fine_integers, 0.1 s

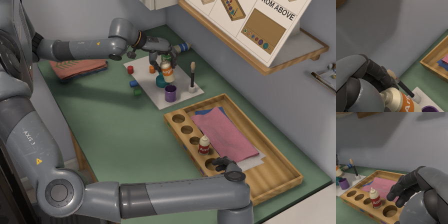R 527 -362 178, -32 70 -64, 87 48 8, 50, tips 16 14 124, 27 80 124, 6 80 125, -16 80 121. L 550 152 154, 24 1 -97, -97 -1 -24, 32, tips 17 -21 124, 26 -70 125, 6 -68 125, -14 -43 56. Camera 260 -930 991, 19 70 -69, 96 -27 -1
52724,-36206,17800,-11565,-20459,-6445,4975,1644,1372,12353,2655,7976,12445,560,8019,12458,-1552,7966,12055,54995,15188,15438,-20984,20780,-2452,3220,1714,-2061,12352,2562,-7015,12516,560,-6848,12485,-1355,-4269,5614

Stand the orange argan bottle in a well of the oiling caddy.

52736,-36243,17768,-11567,-20456,-6445,4994,1649,1351,12353,2642,7985,12443,560,7993,12453,-1545,7983,12057,54452,11685,15210,-20943,21305,-2000,1729,1909,-3738,11970,2461,-6005,12299,560,-6144,12272,-1340,-4227,5640
